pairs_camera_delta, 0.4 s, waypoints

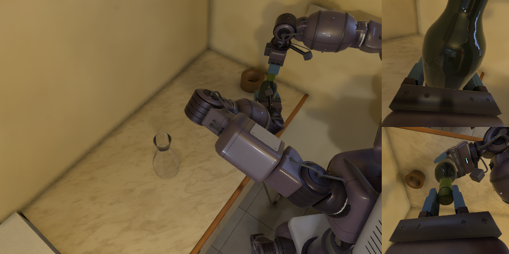R 316 -226 1081, 3 60 80, -33 76 -56, 30. L 318 -136 1215, 2 -74 67, 100 0 -2, 72. Camera 1063, -1 -60 -80

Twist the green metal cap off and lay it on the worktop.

R: position x=+0 y=-1 z=+0 rotation rx=-1.1 ry=-30.5 rz=-39.4 grip=-30 | L: position x=+1 y=+0 z=-1 rotation rx=+0.1 ry=+3.6 rz=+5.7 grip=-10
